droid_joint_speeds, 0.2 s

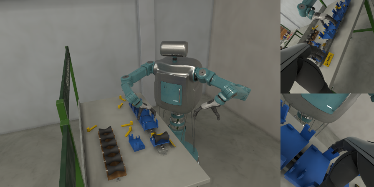R joints 90 12 -85 64 118 -92 -92, 472 -29 80, -1 -1 -100, -81 58 0, 96, tips 14 -15 122, 21 111 122, 4 104 125. L joints 56 75 -26 94 112 -91 -52, 438 400 191, 0 0 -100, -34 94 0, 96, tips 15 22 118, 21 -115 119, 5 -115 120. Torso joints 278. Base. Camera 1491 703 849, -72 -55 -42, -59 81 -5

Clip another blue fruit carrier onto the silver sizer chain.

[0.00, -0.01, 0.00, -0.01, 0.00, 0.00, -0.01, 0.00, 0.000, -0.038, -0.008, 0.001, 0.030, -0.014, 0.000, 0.012, -0.002, 0.00, -0.01, 0.00, -0.01, -0.01, 0.00, 0.00, 0.00, 0.000, 0.000, 0.000, 0.000, 0.000, 0.000, 0.000, 0.000, 0.000, 0.000, 0.000, 0.000, 0.00]
